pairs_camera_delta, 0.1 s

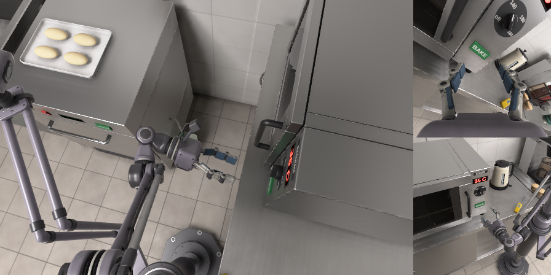R 64 84 708, 93 35 5, -15 51 -85, 74. Camera 1765, -5 -33 -94

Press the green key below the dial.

position x=-1 y=-1 z=+0 rotation rx=+0.0 ry=+0.2 rz=+0.3 grip=+29
